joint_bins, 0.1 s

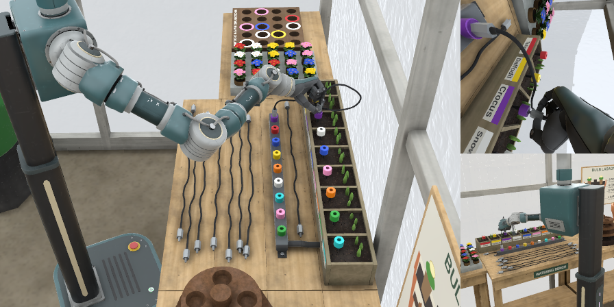R joints 51 32 -61 77 4 -50 -2, 740 -200 133, 52 -62 -58, 76 65 -2, 2, tips 17 35 105, 19 59 108, 6 45 63, -10 43 56, -22 42 50. Torso joints 763. Base. Camera -40 -1353 1192, 28 69 -67, 92 -40 -3

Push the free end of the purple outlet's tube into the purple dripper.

132 130 127 126 147 129 125 0 128 127 128 128 128 128 128 128 128 128 128 128 128 128 128 128 128 128 128
